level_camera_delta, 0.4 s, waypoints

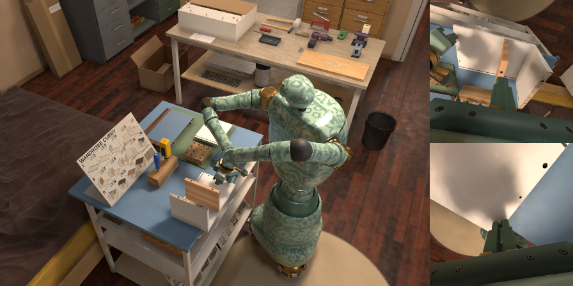R 72 1521 1315, 0 100 0, -36 0 93, 6. L 13 1324 1133, -28 95 14, -45 0 -90, 0. Base. Camera 1562, 0 69 72, 100 0 0

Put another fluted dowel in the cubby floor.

R498514500500500500494 L501500500500501500500 B500500500
